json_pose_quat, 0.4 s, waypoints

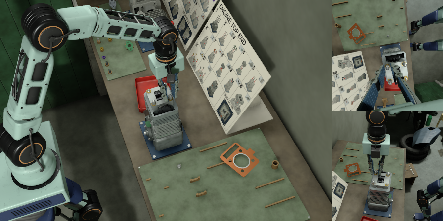R 498 117 254, 0 0 -100, -99 -11 0, 21. Base. Camera 258 -830 1469, 14 58 -80, 95 -31 -7
{"arm": {"position": [0.498, 0.117, 0.254], "rotation": [0.001, 0.743, -0.669, -0.001], "gripper": 0.021}, "base": [0.000, 0.000, 0.000]}

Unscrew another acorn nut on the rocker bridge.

{"arm": {"position": [0.498, 0.118, 0.254], "rotation": [-0.002, 0.512, -0.859, 0.002], "gripper": 0.000}}
